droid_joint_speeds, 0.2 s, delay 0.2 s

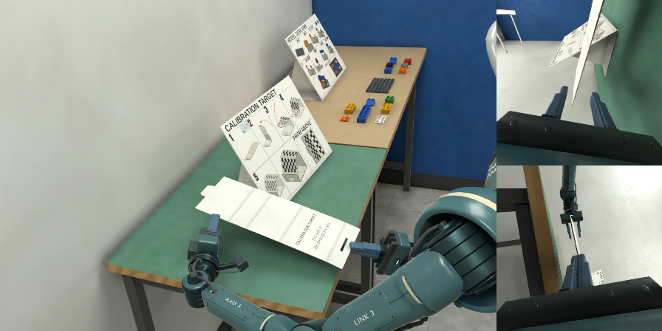R joints 22 24 -69 87 -141 -32 -107, 435 65 36, 55 78 29, -29 -15 94, 1. L joints 33 31 -8 54 -55 55 164, 657 319 112, 74 -67 5, 18 12 -98, 42. Torso joints 422. Base. Camera -270 794 844, 74 -47 -48, -58 -81 -10

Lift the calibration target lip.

[0.00, 0.00, 0.00, 0.00, 0.00, 0.00, 0.00, 1.00, 0.31, -0.21, -0.12, -0.32, -0.06, -0.05, -0.15, 0.80, 0.000, 0.000, 0.000, 0.00]
